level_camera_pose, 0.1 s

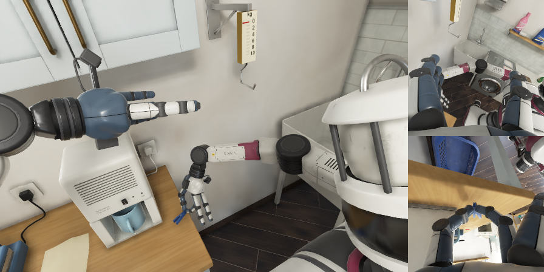R -146 703 496, -36 84 -41, 75 0 -66, 1, tips 0 -13 143, 23 102 129, 0 6 144, -23 101 130. L -91 173 351, 73 28 62, 68 -27 -68, 126, tips 0 76 145, 23 -74 147, 0 -74 147, -23 -74 147. Camera 754, -6 58 81, 99 11 0
R463676374464584459575500434001t500500500i500500500m500500500r500500500 L477543338573528562568473432126t500500500i500500500m500500500r500500500

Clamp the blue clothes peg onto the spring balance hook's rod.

R463675374464584459575500434000t500523487i500502499m500468479r500503497
